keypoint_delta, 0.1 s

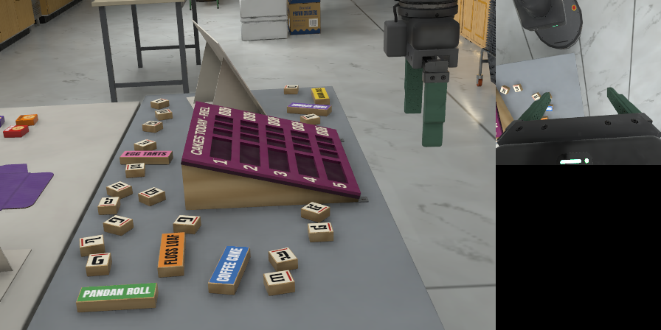R 191 248 731, 0 100 0, -6 0 -100, 110. Base. Camera 1424, -2 38 93, 100 5 0

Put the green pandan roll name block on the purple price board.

R499500501501501499501500499 B516453500
